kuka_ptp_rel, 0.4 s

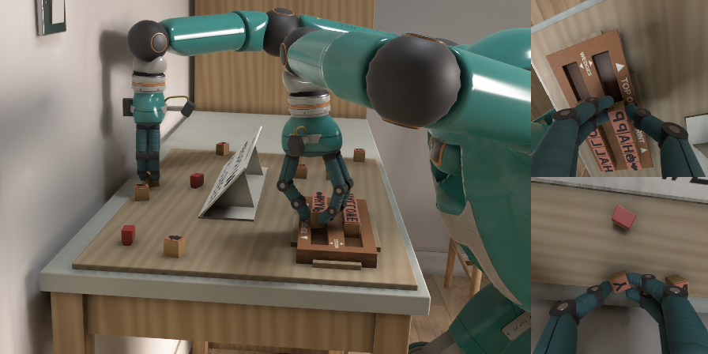R joints 128 44 -91 57 106 -87 -51, 660 -126 38, -1 0 -100, 0 100 0, 18, tips 0 -18 145, 12 18 147, -12 16 146. L joints 122 70 -75 125 -72 91 54, 394 143 53, -10 4 -99, 87 -47 -11, 17, tips 0 16 145, 12 -16 146, -12 -20 147. Torso joints 321. Base. Camera 559 1097 382, -9 -96 -28, -100 8 3

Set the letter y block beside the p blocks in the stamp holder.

R: PTP_REL {A1 0.88, A2 0.16, A3 0.52, A4 -0.28, A5 0.16, A6 -1.27, A7 -0.10}
R: GRIP(2.3)
L: PTP_REL {A1 -0.11, A2 0.72, A3 0.39, A4 4.50, A5 -4.00, A6 -2.17, A7 3.76}
L: GRIP(2.6)
